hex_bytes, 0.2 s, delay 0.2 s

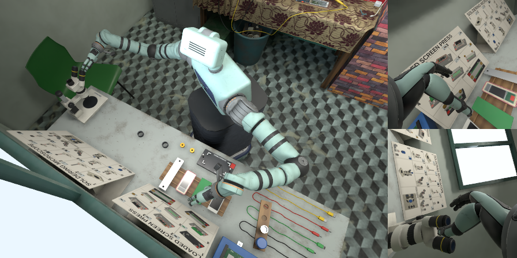R -642 892 862, -62 61 -49, 7 -58 -81, 55, tips 12 5 105, 18 73 106, 3 73 106. L -25 930 181, -19 95 25, 83 2 56, 81, tips 13 10 103, 18 -89 104, 3 -90 105. Base. Camera 1159, -5 89 46, 100 5 0

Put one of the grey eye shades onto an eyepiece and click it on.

A268538C38DD90A7AA524800800800800800800800800800800800800800800800000800800800800800800800800800800800800
